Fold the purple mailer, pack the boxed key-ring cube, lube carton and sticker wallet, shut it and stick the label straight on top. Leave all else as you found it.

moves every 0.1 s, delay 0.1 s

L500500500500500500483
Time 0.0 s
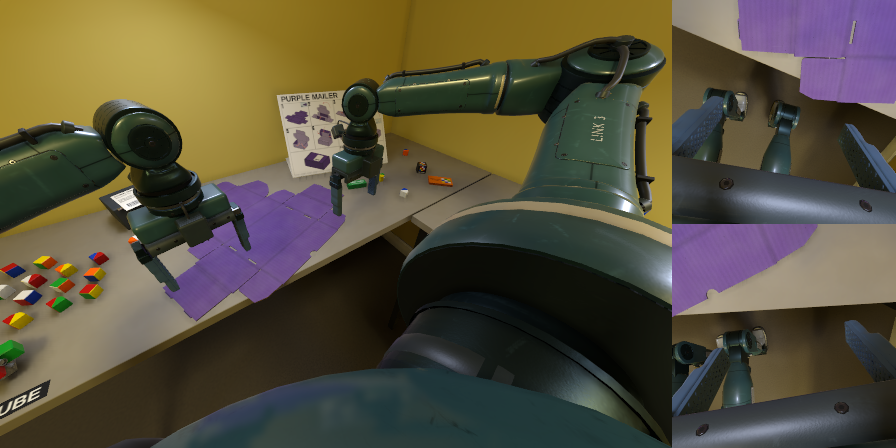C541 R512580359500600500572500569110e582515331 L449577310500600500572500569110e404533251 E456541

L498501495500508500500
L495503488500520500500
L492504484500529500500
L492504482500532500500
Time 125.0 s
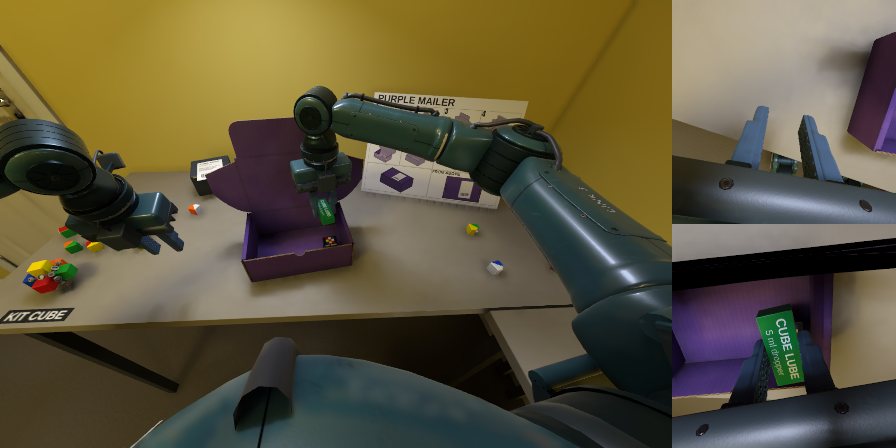C543 R489587348501600499597499526027e557541324 L422582319495596526598500519030e374524250 E487543

R491504503501504501500
hold
hold
hold
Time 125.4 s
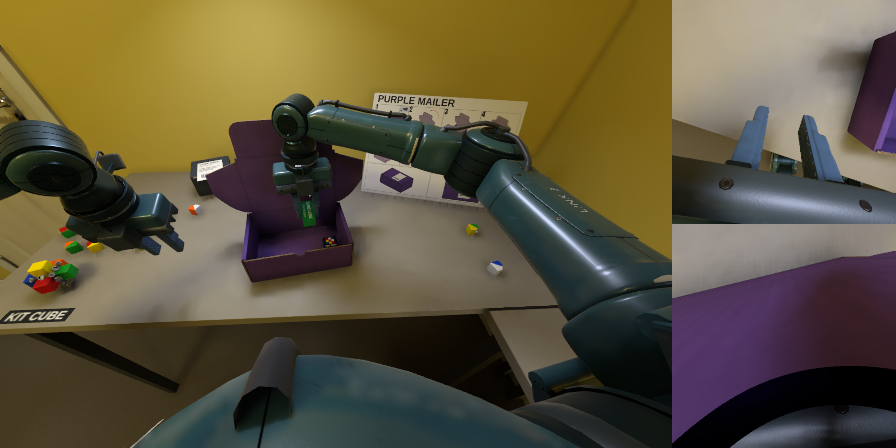C543 R485589349500600500598500520027e555541324 L422582319495596526598500519030e373524250 E487543

hold
R500519500
R500538501
R500548501
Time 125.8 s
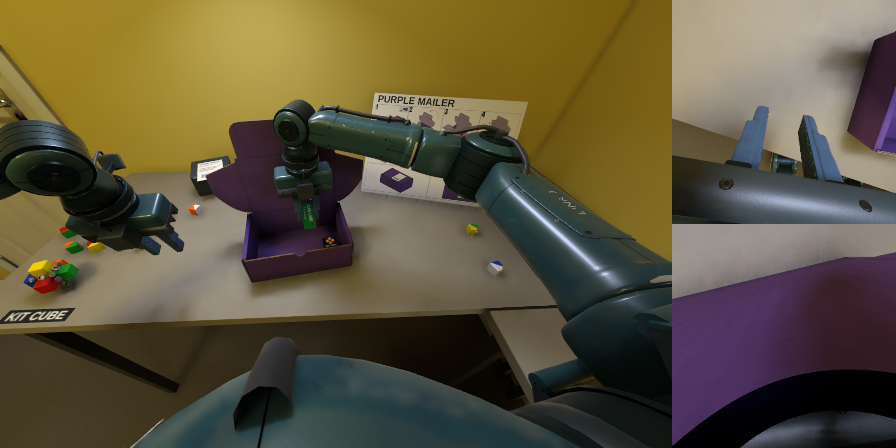C543 R485597349501600500598499520027e555545324 L422582319495596526598500519030e373524250 E487543

R500542500
R500533500
R500522500
R500511500
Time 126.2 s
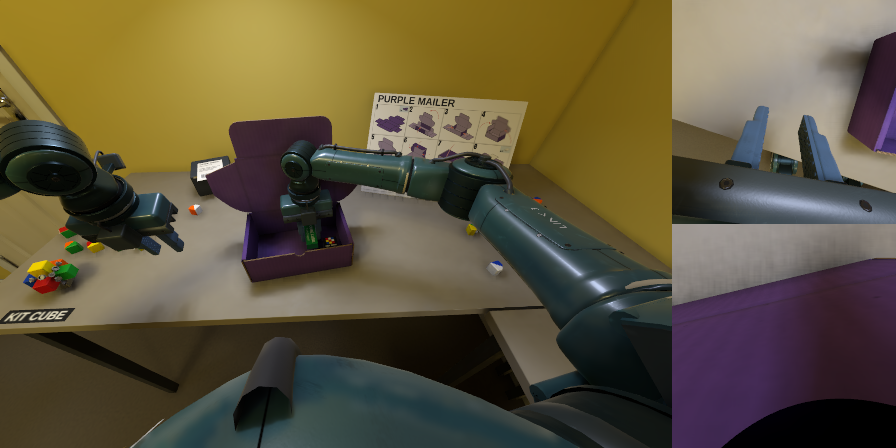C543 R485611349500600500598500520027e554553323 L422582319495596526598500519030e373524250 E487543

hold
hold
R501501500500500500519
hold
hold
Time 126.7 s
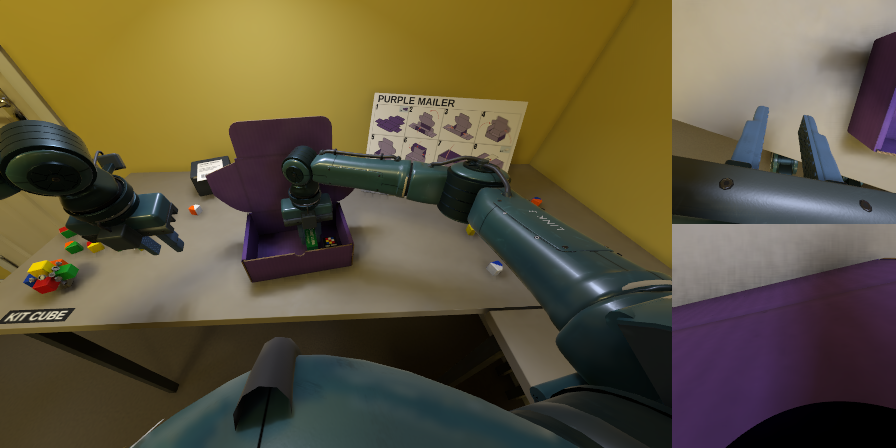C543 R485612349500600500598500520035e555553323 L422582319495596526598500519030e373524250 E487543

hold
hold
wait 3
R499477500500500500529e501484502
R499454499e501476503
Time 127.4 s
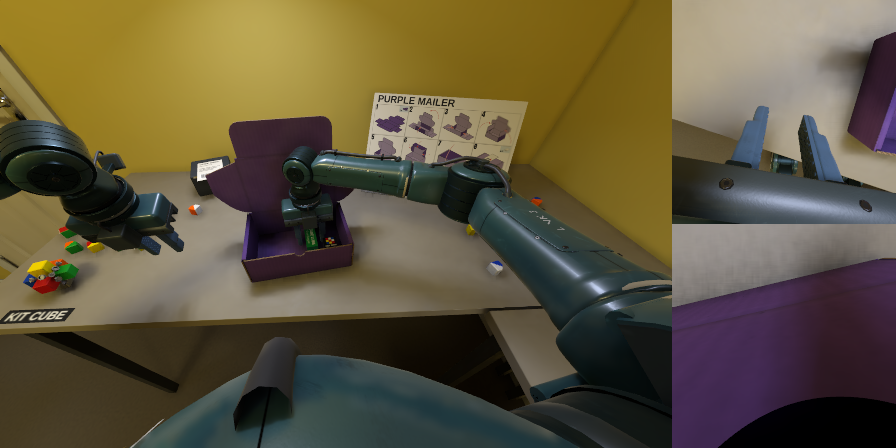C543 R485611349500600500598500520046e555551324 L422582319495596526598500519030e373524250 E487543

R501444493e502474503
R505452485e506478502
R516463478500499500500e521482500
R530476474499497500500
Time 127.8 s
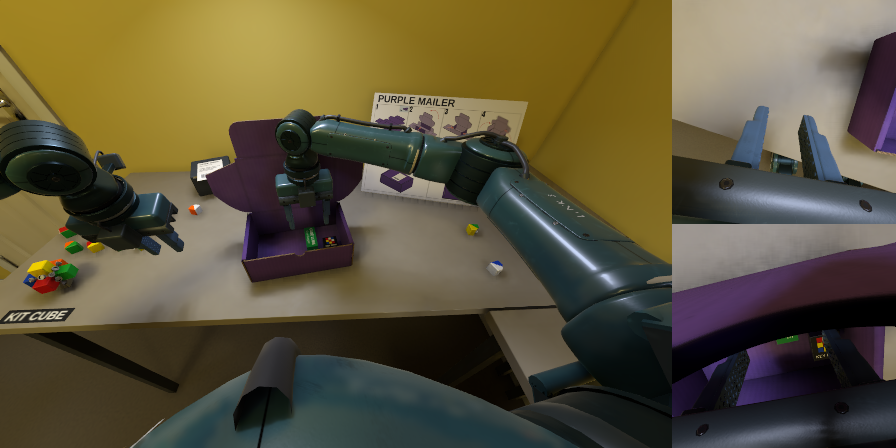C543 R486589345500600500598500520075e559541324 L422581319495596526598500519030e374523250 E487543

R546488480499496500500
R556497488499495499500
R562501493499494499500
R562502494499493500500
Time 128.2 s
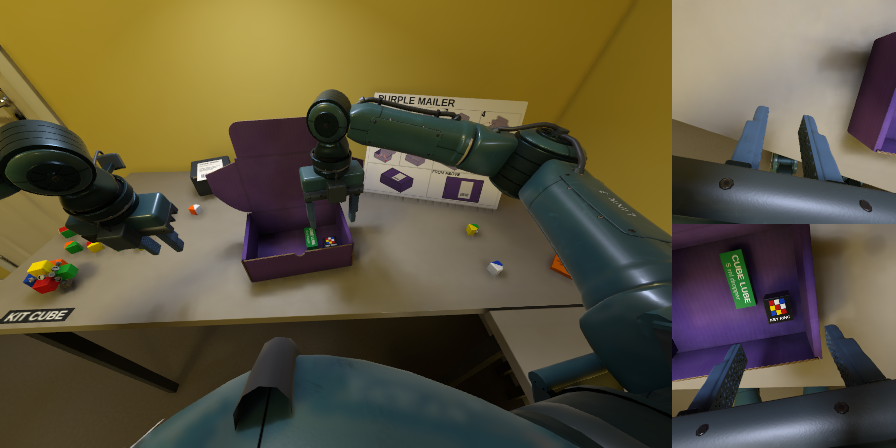C543 R505585338500600500597500526075e580541320 L422582319495596526598500519030e373524250 E487543

R562502494499494500500
R562501494500494500500e554498470
R562501495500494499500
R562501495499494499500
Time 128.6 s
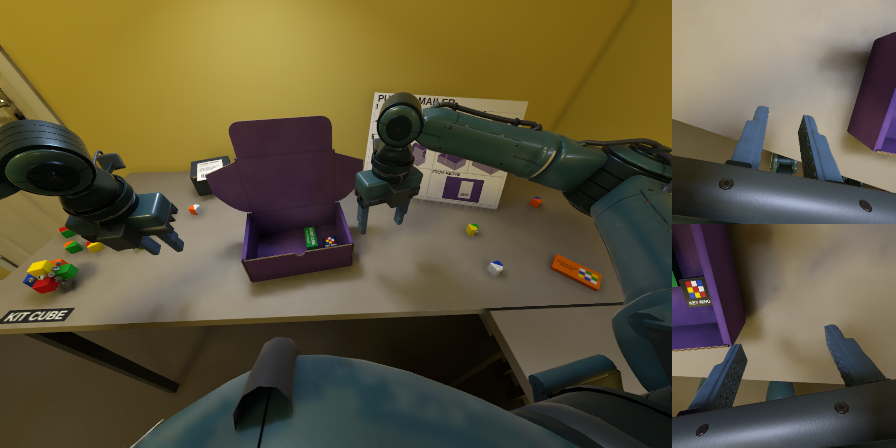C543 R531585335500600500594500535075e603541308 L422582319495596526598500519030e373524250 E487543

R562501494499494500500
R562501494499494500500
R562501494500494499500
R561500494500493499500
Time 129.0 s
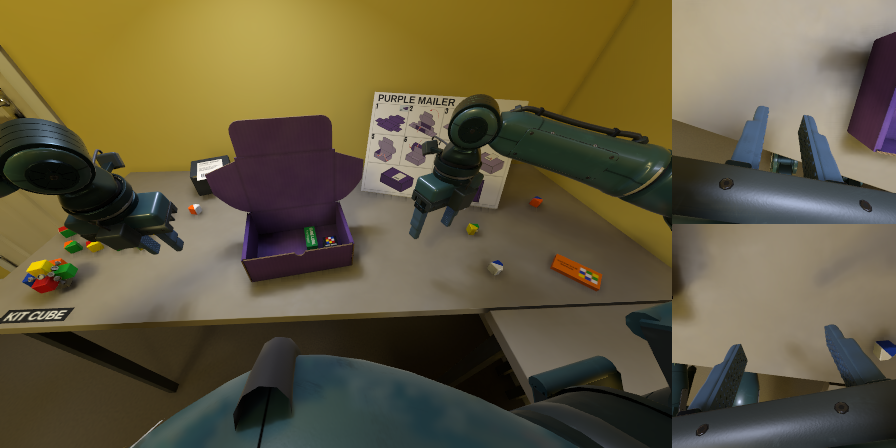C543 R557586333500600500590500543075e620541290 L422581319495596526598500519030e373524250 E487543

R562500494500493500500
R562501494499494500500
R562501495499494499500
R561501494500494499500
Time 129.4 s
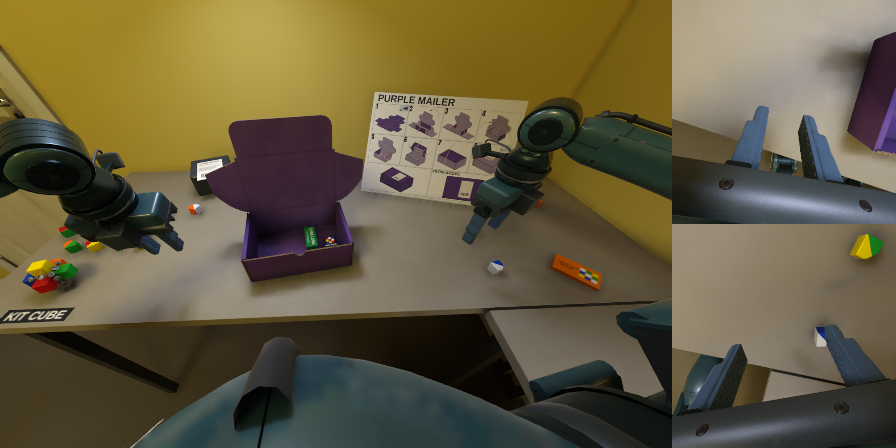C543 R583586330500600500586500551075e630540270 L422581319495596526598500519030e373524250 E487543

R561500494500494500500
R561500494500494500500
R561501494500493500500
R561501494500493499500
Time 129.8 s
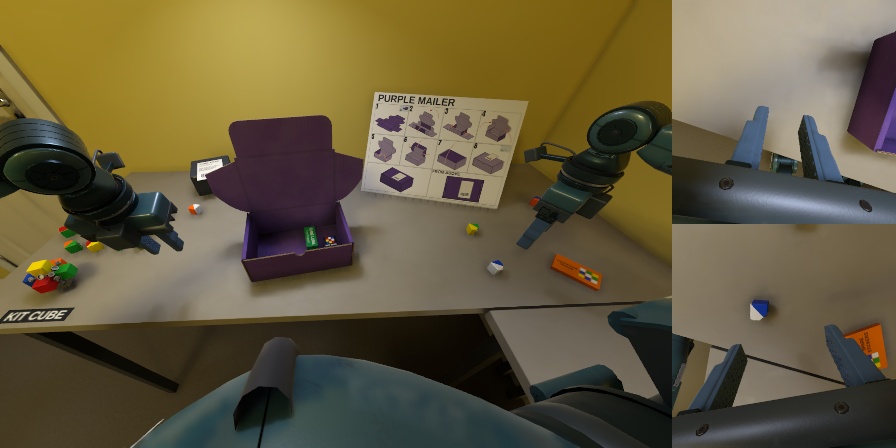C543 R608586328500600500581500558075e633537256 L422581319495596526598500519030e373524250 E487543

R561501494500494499500e502500484
R559504495500494500500e501501489
R548518496500495500500e501501493
R535530497500496499500e500499496
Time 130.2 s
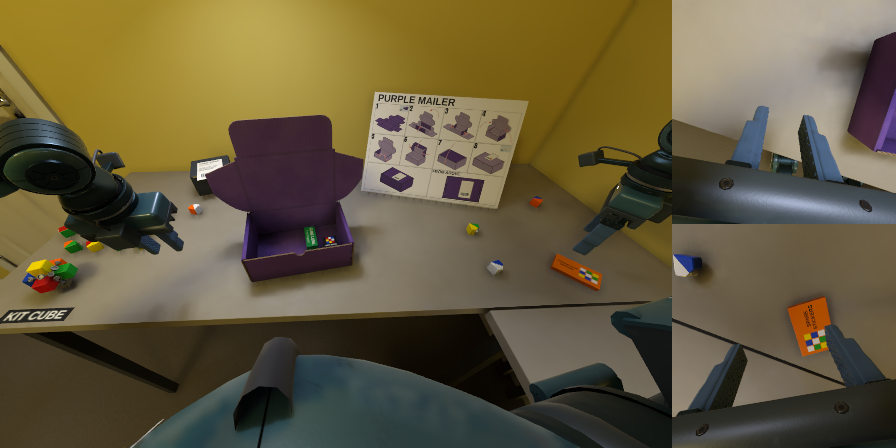C543 R633587326500600500576500565075e633537251 L422581319495596526598500519030e373524250 E487543

R518525498e500499498
Re500500499
hold
hold
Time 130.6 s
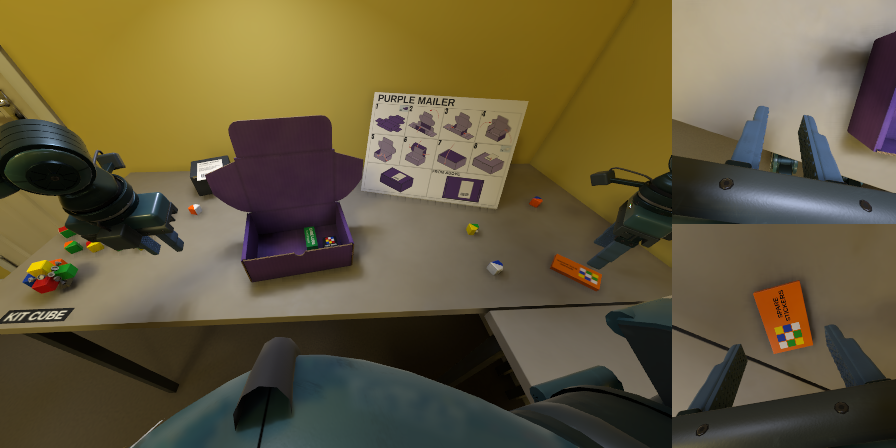C543 R640595325500600500574500567075e633537250 L422581319495596526598500519030e373524250 E487543

R500500501
hold
R500507501500499500500
R501520500500498500500
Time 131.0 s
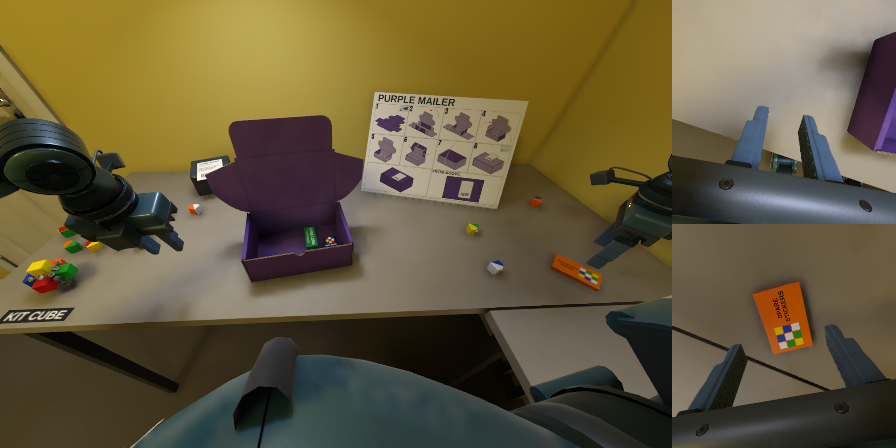C543 R640596325501600500574499567075e633537251 L422581319495596526598500519030e374524250 E487543

R501530500500497500500
R502532500
R501528501500498500500
R501522500
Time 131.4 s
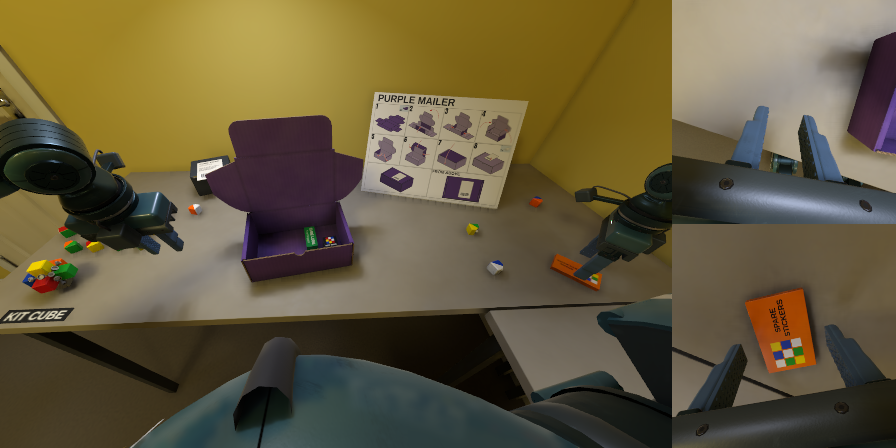C543 R640608325501600500572500570075e633537252 L422581319495596526598500519030e373524250 E487543

R500514500
R500507500
hold
hold
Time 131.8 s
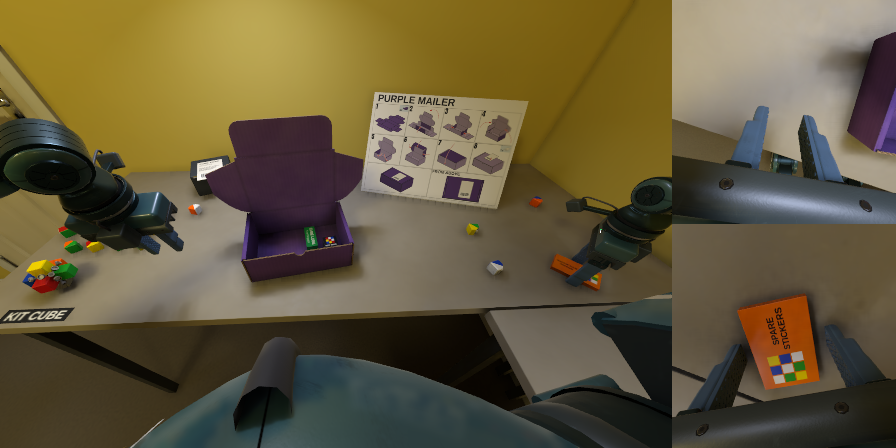C543 R640612325501600500571500570075e633537253 L422581319495596526598500519030e374524250 E487543

R500500500500500500476
hold
hold
hold
hold
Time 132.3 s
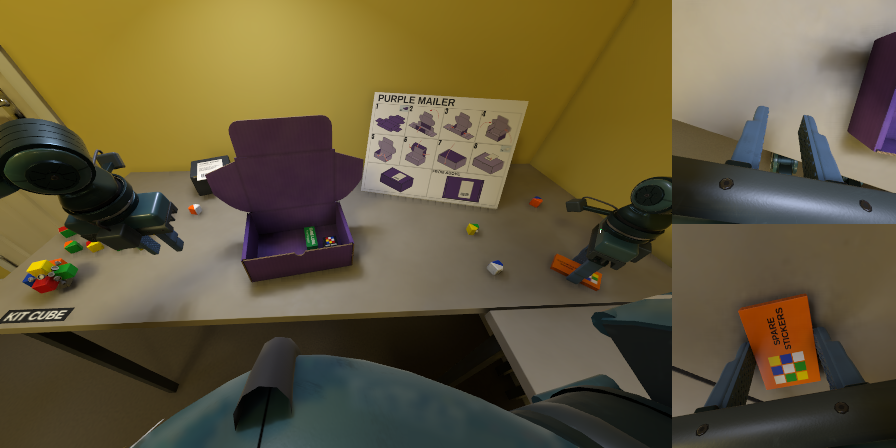C543 R640612325501600500571500570054e633537253 L422581319495596526598500519030e373524250 E487543

hold
hold
R500500500500500500496
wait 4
R500478500
R499455500
R496444500500501500500
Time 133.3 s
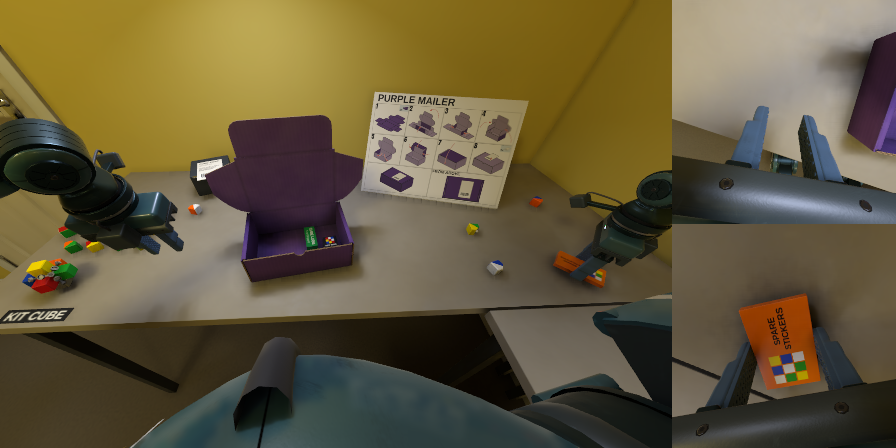C543 R640603325501600500571500570054e633537252 L422581319495596526598500519030e373524250 E487543

R491447501e501503498
R475460503500503500500
R456475506500504500500
R445490508499505500500
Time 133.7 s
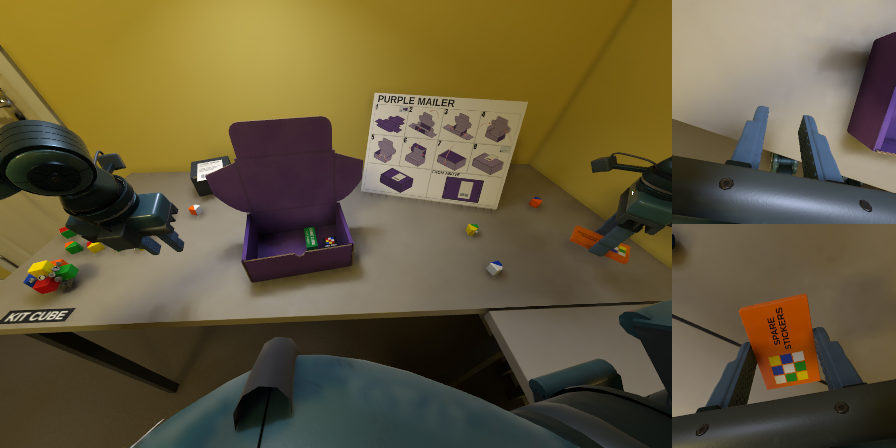C543 R630586326501600500574499567054e633538252 L422582319495596526598500519030e373524250 E487543

R441497509499506500500
R440500509500506500500
R440500508500506501500
R440500508500506501500
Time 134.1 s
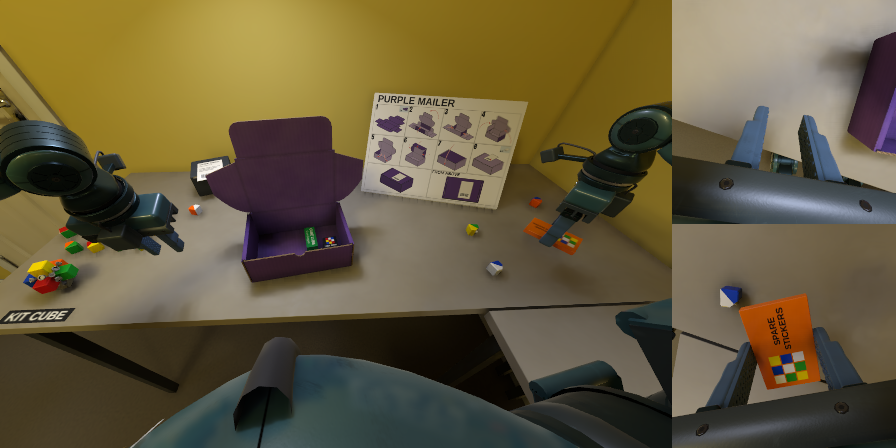C543 R606586330501600500579499561054e632539261 L422582319495596526598500519030e373524250 E487543

R440501508500506501500
R440500509501505500500
R440500509501505500500
R440500509500506500500
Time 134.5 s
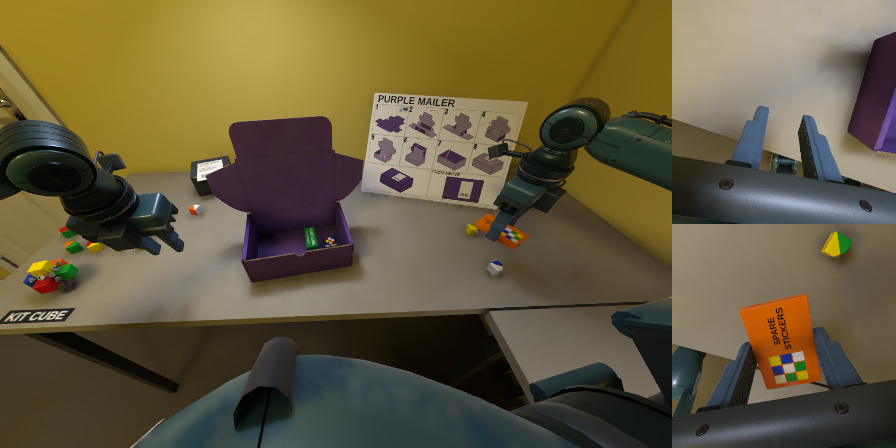C543 R580586333501600500584499555054e627541277 L422582319495596526598500519030e373524250 E487543

R441500508500506501500e478501545
R440500508500506501500
R440500509500506500500
R440500509500506500500
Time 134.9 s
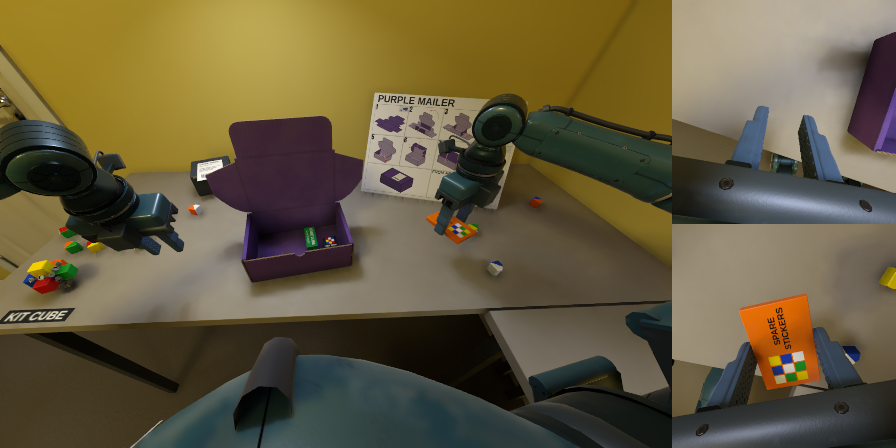C543 R556586337501600499588499547054e616542295 L422582319495596526598500519030e373524250 E487543

R441500509501506501500
R441500508501506501500
R440500508501506500500
R440500508500506500500e450498532
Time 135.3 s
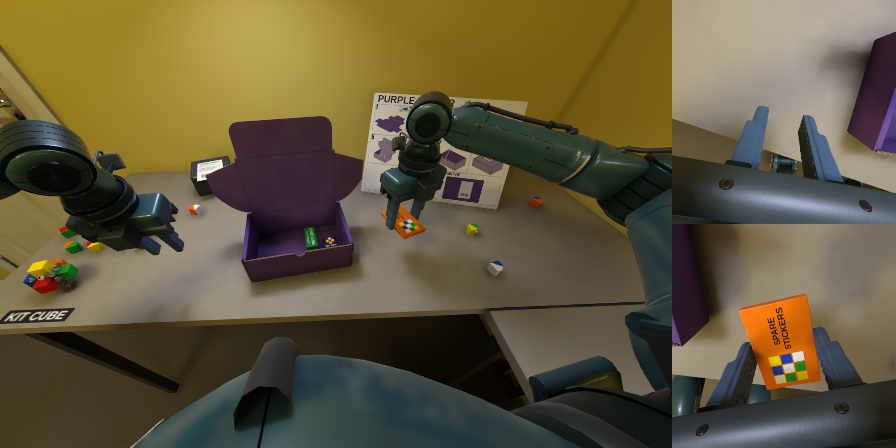C543 R531586340501600500592499539054e598543312 L422582319495596526598500519030e373524250 E487543

R441500507500505500500e449497527
R441500505501505501500e449497522 Le500500500
R440500503501506501500e448499518
R440500501501506501500e445497514 Le500499499
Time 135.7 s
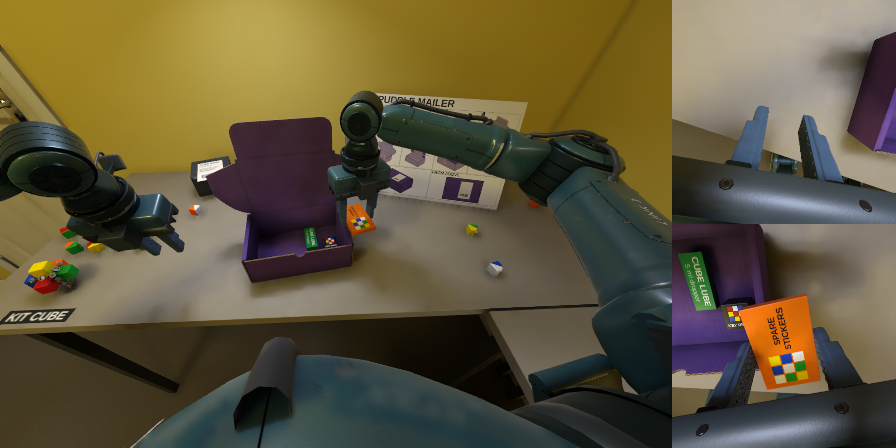C543 R506587343501600500595499532054e576542322 L422582319495596526598500519030e373524250 E487543

R439499499500506500500
R440499498500505500500
R441500498501505501500
R445506498501505501500
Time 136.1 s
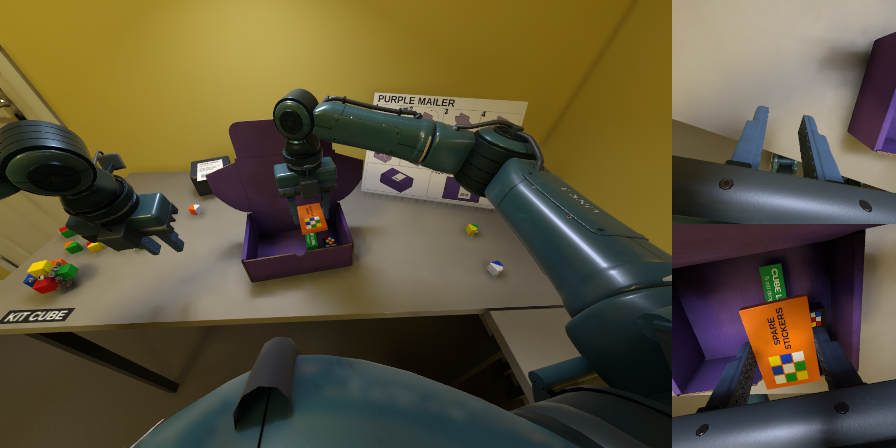C543 R481586342501600499597499524054e552541324 L422582319495596526598500519030e374523250 E487543

R453512499501505501500
R472510499
hold
R500500501
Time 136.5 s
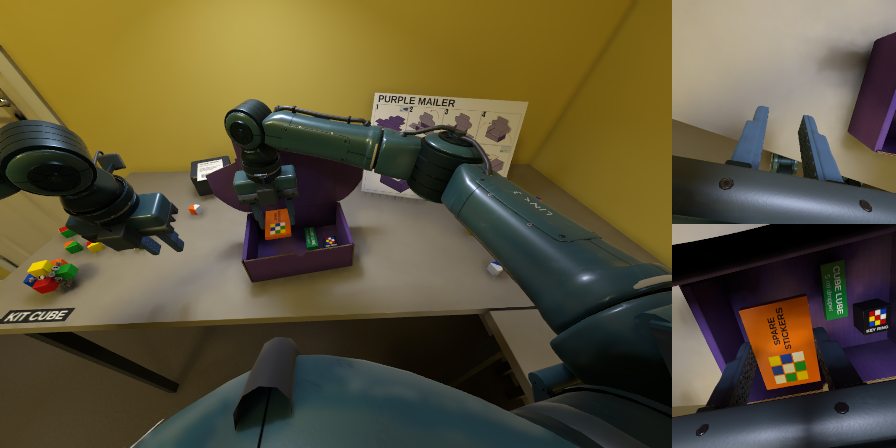C543 R468589341501600500598499520054e540542323 L422582319495596526598500519030e374523250 E487543

hold
R500504500
R500520500e502506500
R501537501
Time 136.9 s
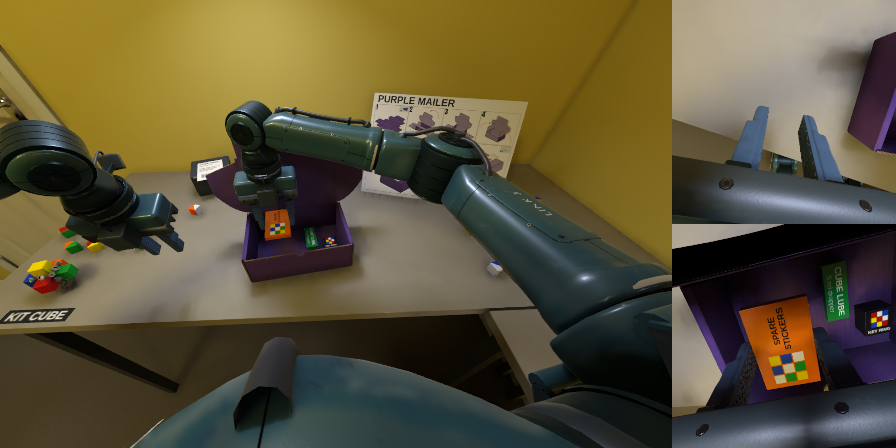C543 R468592342500600500598500520054e540543323 L422582319495596526598500519030e374523250 E487543

R501545501
R501544500
R500533500
R500523500
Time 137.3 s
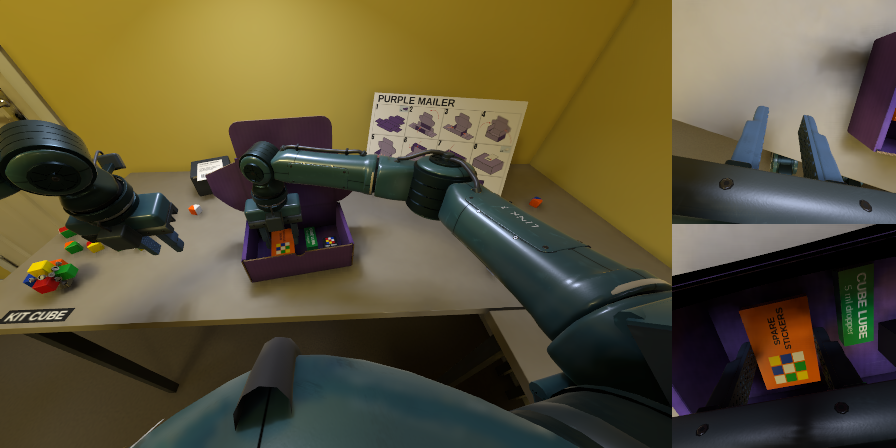C543 R468609342500600500598500520054e540552322 L422582319495596526598500519030e374523250 E487543

R500511500
R500504500
hold
hold
R500500500500500500500
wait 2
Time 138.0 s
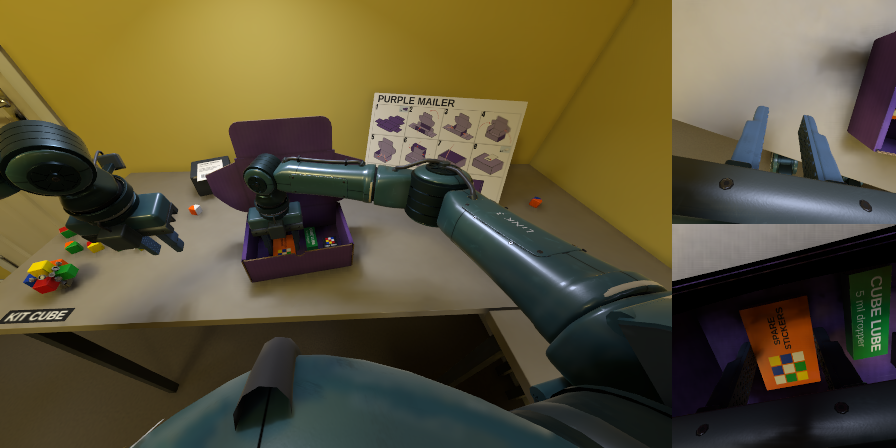C543 R468612342500600500598500520054e540553322 L422582319495596526598500519030e374523250 E487543

hold
R500500500500500500516
hold
hold
hold
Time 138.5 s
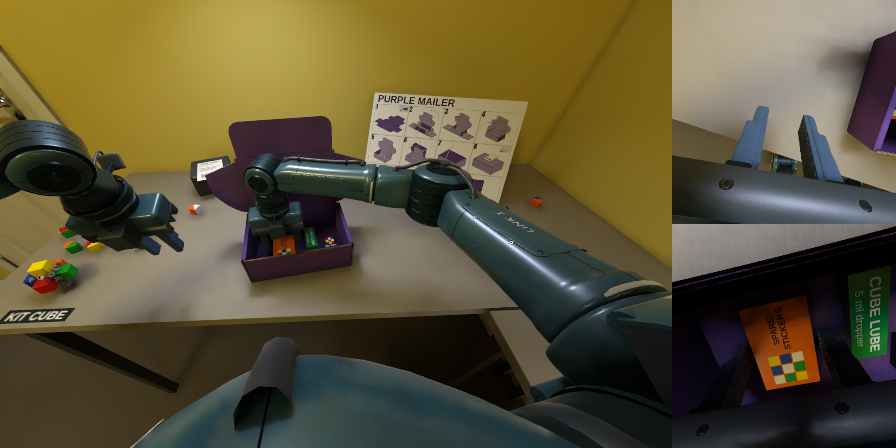C543 R468612342500600500598500520070e540553322 L422582319495596526598500519030e374523250 E487543

hold
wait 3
R500479500500500499460 L503501506499501489470
R500457499 L506501513498503478500
R500445496 L506500516498503473500
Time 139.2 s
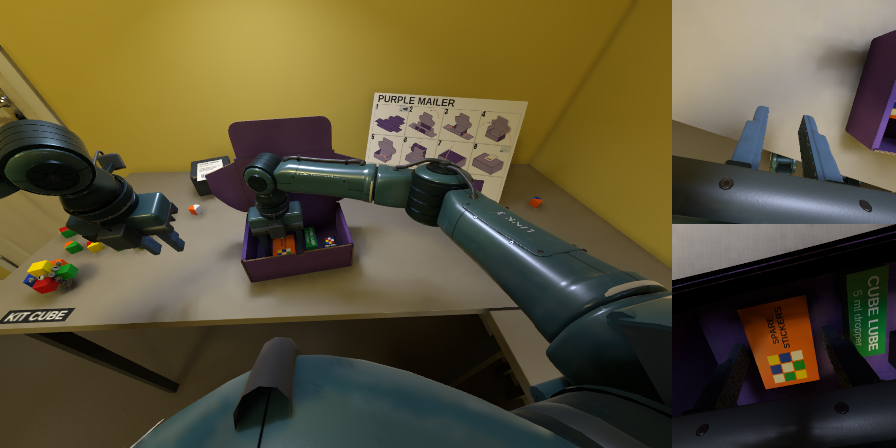C543 R468606342500600500598500520064e540549322 L423582320505597525598490518025e372526248 E487543

R504450491 L506499516499503473500
R516461486504500501500e520478505 L507498516499503473500
R529475483508500501500e537486505 L506498515499503472500e498516500
R543490487512500502500e551494504 L506497515499503472500e500516505
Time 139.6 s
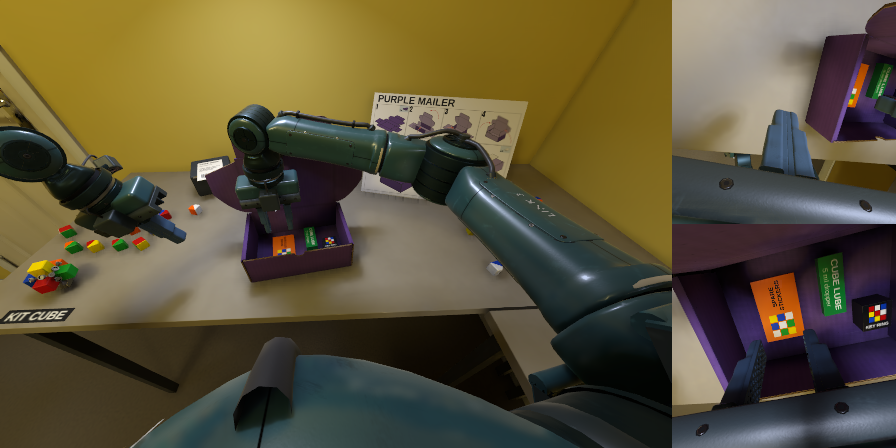C543 R472587337499600504598500520030e548540324 L426581327543588522588454514000e371532247 E487543

R550499492514500503500 L506496516499503473500e501516506
R554503495516500503500 L506496516499503473500e503519511
R554502495516500503500 L505495514499503475500e505518513
R553502495516499503500 L503497509500502484500
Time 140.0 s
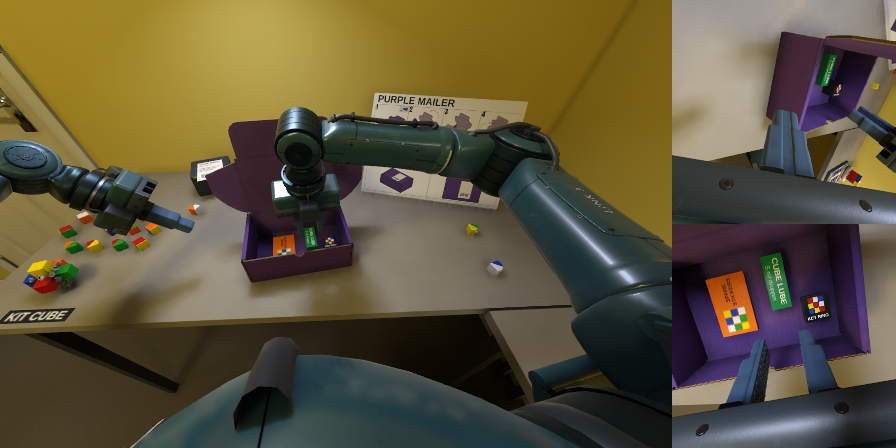C543 R493586334495597525598500520030e573541322 L427580334574565518564424512000e372540251 E487543

R551502496515499503500 L502499503500501493500
R532501497509500502500 L501499500
R512501498
R500501500500500499500
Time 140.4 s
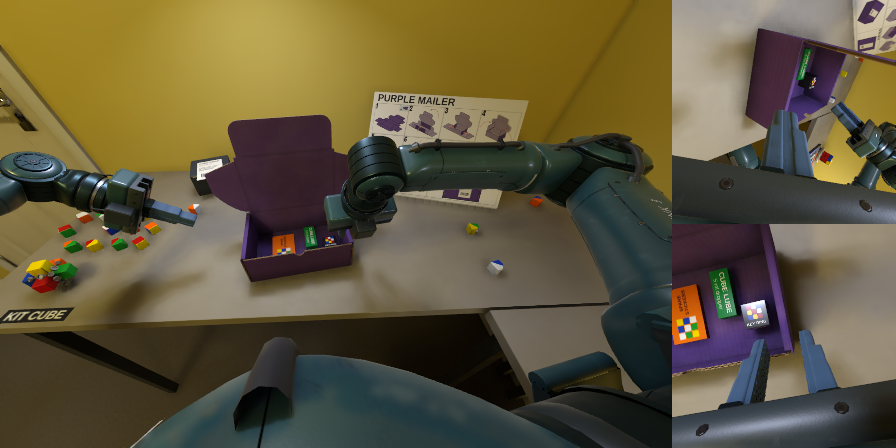C543 R509586332491591541598500520030e588541317 L428578335581557516556418511000e372541252 E487543

hold
hold
hold
hold
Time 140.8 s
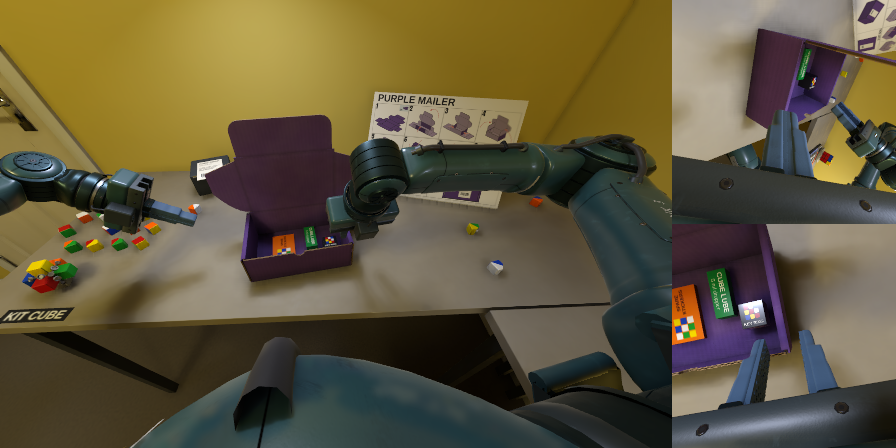C543 R509586332492591541598499520030e588541317 L428579335580557516556418511000e372541252 E487543

L501500499
hold
hold
hold
R499511505 L495500523
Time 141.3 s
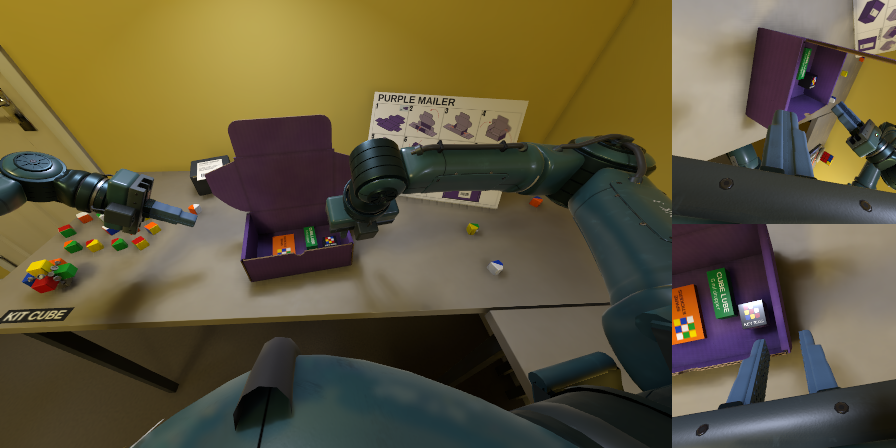C543 R509586332492591541598499520030e588541317 L428579335580557516556418511000e372541252 E487543

R498522510 L491499545
R498528514 L497500554
R498525512e500510499 L508502548
R499515507e500504500 L523501532e526505533
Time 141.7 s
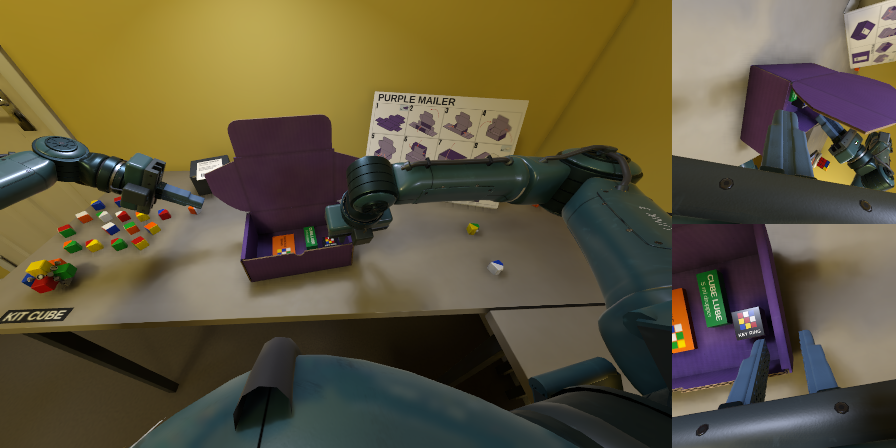C543 R508597337492591541598499520030e587547317 L427579354581557516556418511000e383543270 E487543

L533501517
L525502505
L510499502
hold
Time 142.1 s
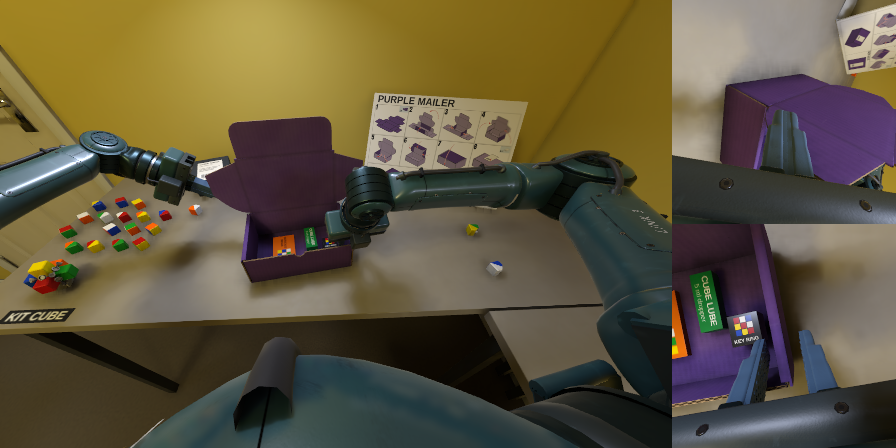C543 R508598337492591541598499520030e587547317 L437580358580557516556418511000e387545274 E487543

hold
hold
hold
R500500500500500500470
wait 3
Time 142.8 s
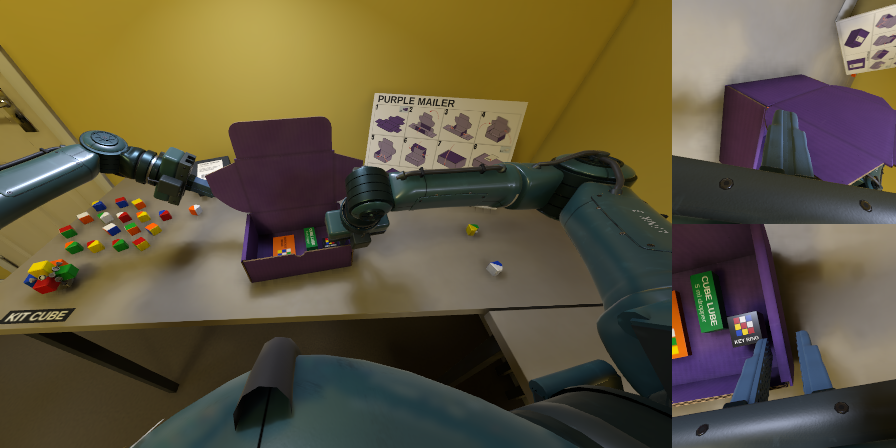C543 R508598337492591541598499520016e587547317 L437579358580557516556418511000e387545274 E487543

hold
hold
hold
hold
L502500492
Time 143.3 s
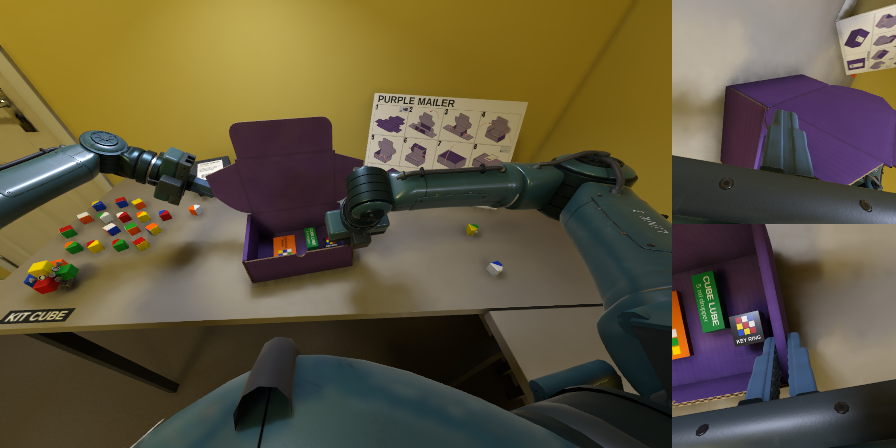C543 R508598337492591541598500520009e588547317 L437579358580557516556418511000e387545274 E487543

L505500478501499501500
R500502500 L509501469503495501500
R500505501 L514502468506491501500
R500506501 L521501475508488502500e478493465
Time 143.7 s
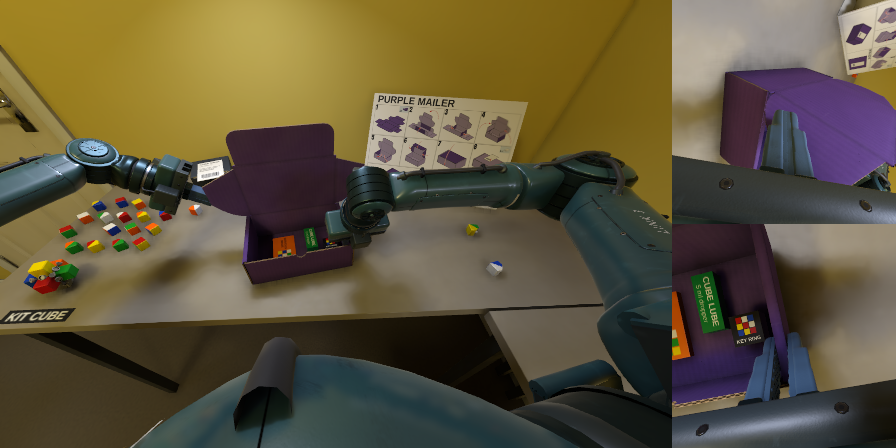C543 R508598337491591541597500522009e588547317 L440580348578557525556418512000e378544262 E487543

L529499485510486502500
R501506501 L535496497511485502500
L537494508511484502500
L533494518510485502500
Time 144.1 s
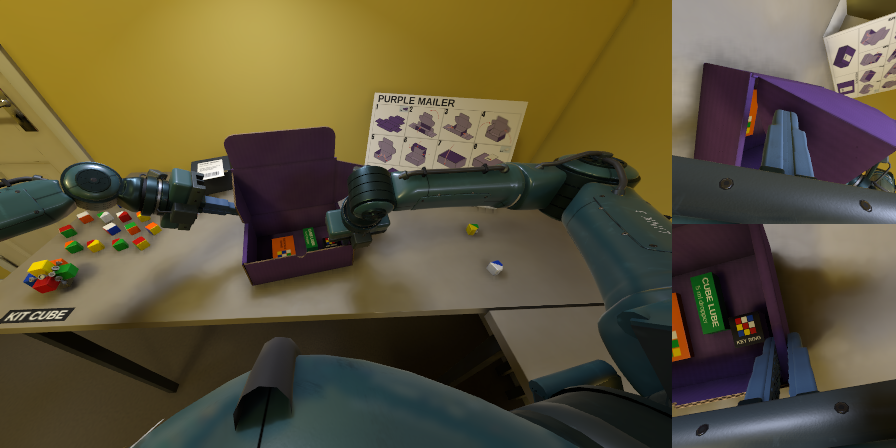C543 R509598337491591541598500521009e588547317 L452578346567554550557419512000e374538256 E487543

L528496526509488501500e518465527
L520499531507493501500e522470530
L511501532504497501500e519493527
L504503527501499500500e512509519
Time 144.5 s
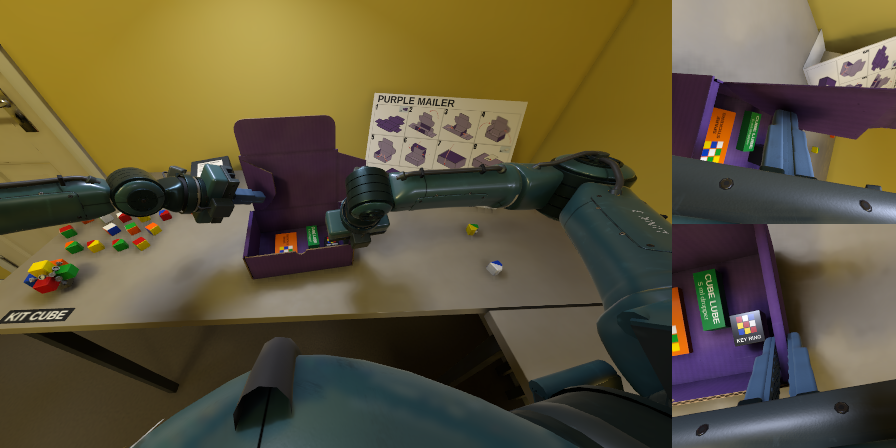C543 R508598338492590542598500519009e587547318 L460577357560550563556418511000e381529267 E487543

L501503516
hold
hold
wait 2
L496499482499501500530
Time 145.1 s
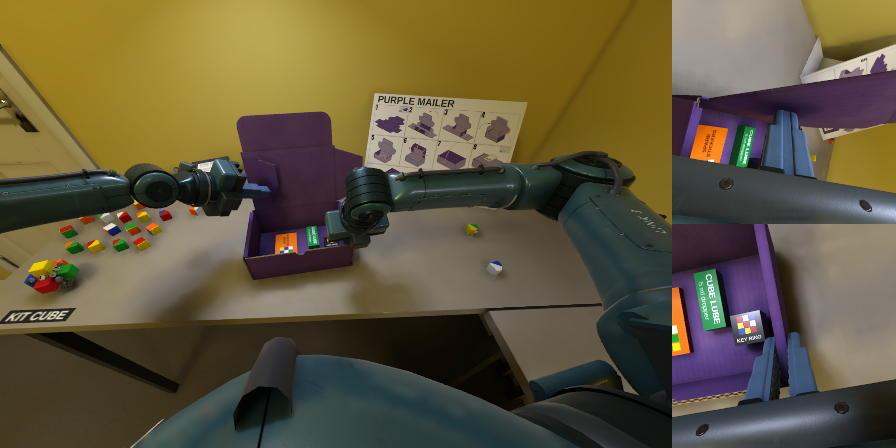C543 R508598338493590542598499519009e587547318 L460578360560549563556418511000e383531269 E487543

L492498464498502500500
L485499465496505500500
L482502476494509499500
L479503482492511498500
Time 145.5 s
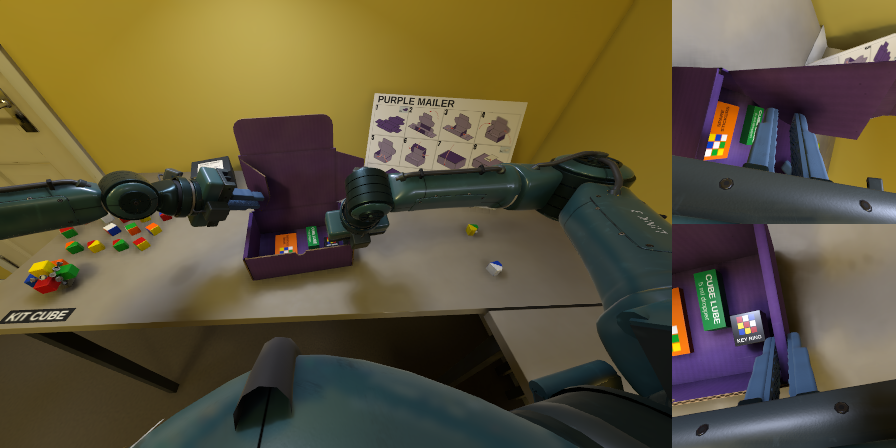C543 R508598338492590542598499519009e587547318 L455578348564552556556418512027e375535258 E487543

L480503480493510503500
L483502475495505514500
L487502471497499525500
L491502471499495530500
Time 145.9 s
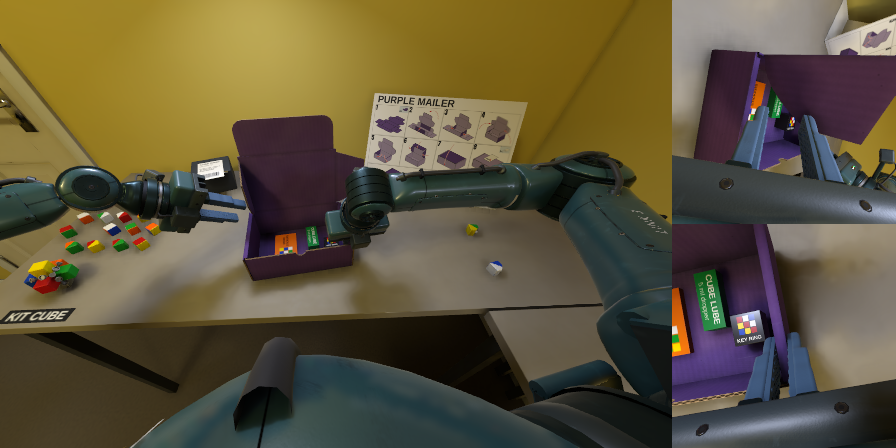C543 R508598338492590542598499520009e587547317 L448579339561564547567427513030e373532252 E487543

L498504473499495531500
L506508476498497532500
L513512478496498532500
L517514479495499532500
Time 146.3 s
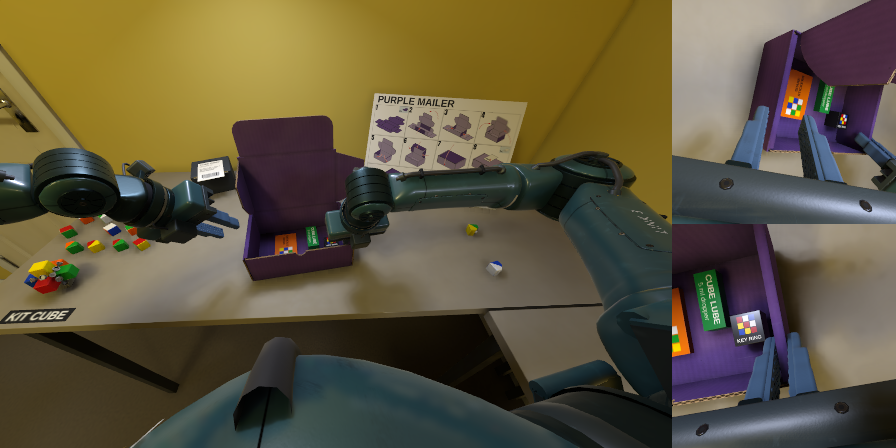C543 R508598338492590542598499520009e587547318 L448581328525584548591463518030e379519259 E487543

L516516484494500529500e544472546
L510522494496500520500e537486537
L504527503497500511500e524501526
L499529509e512511517
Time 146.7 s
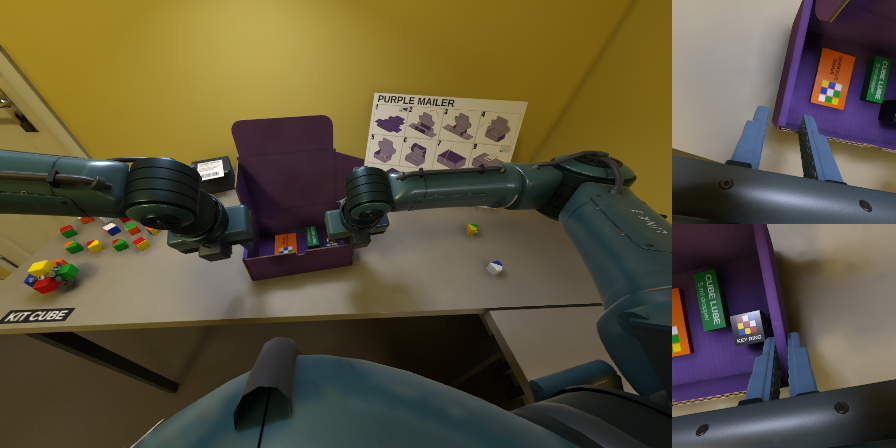C543 R508598338492590542598500520009e587547317 L454588323493590542598498520030e393513274 E487543

L498524510
L499513506
L500504502
hold
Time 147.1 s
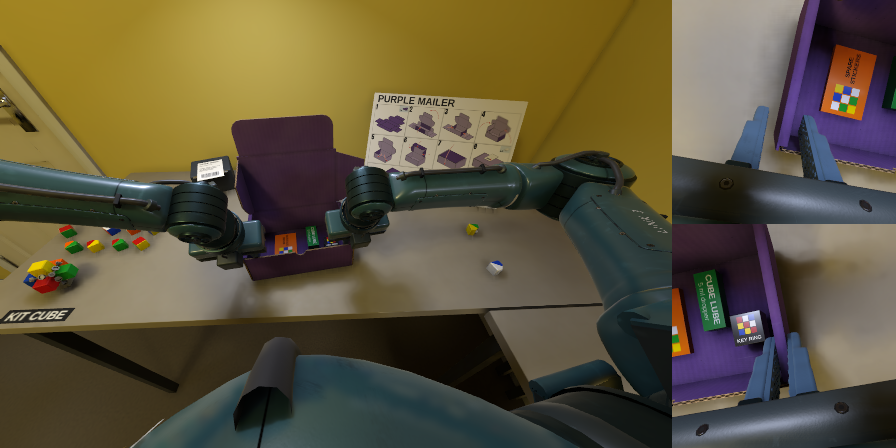C543 R508598338492590542598499520009e587547317 L453596326492591541598500520030e395516277 E487543

hold
hold
hold
L500500501
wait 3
R500505500499499500515 L500501501500500500470
R500504500
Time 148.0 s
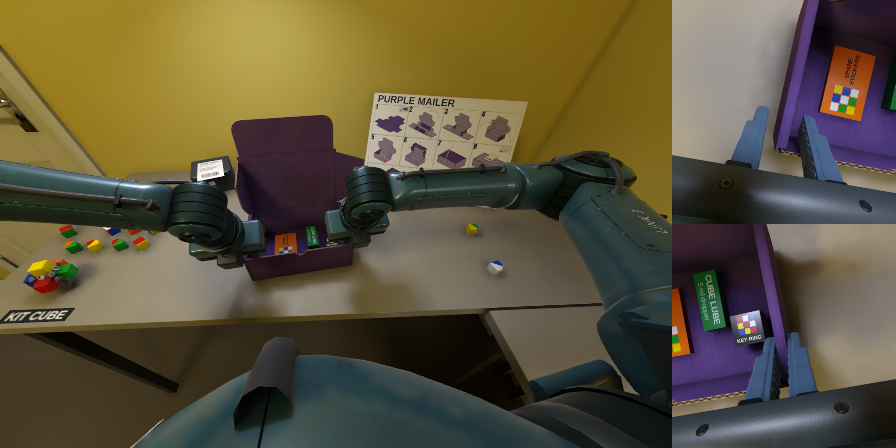C543 R508598338492590542598500520009e587547317 L453596326492591541598500520029e395516277 E487543

hold
R500497498
R501482492
R504468487499500502500
